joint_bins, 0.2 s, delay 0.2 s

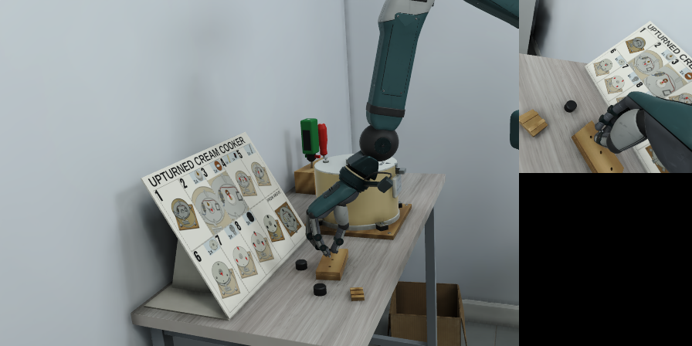R joints 29 47 120 -24 0, 506 -230 61, 0 0 -100, 88 -48 0, 2, tips 15 37 124, 24 54 125, 6 55 125. Torso joints 720. Base. Camera 1092 635 499, -44 -86 -25, -87 48 -10

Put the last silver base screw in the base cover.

137 118 135 134 129 0 128 128 128 128 128 128 128 128 128 128 128 128 128
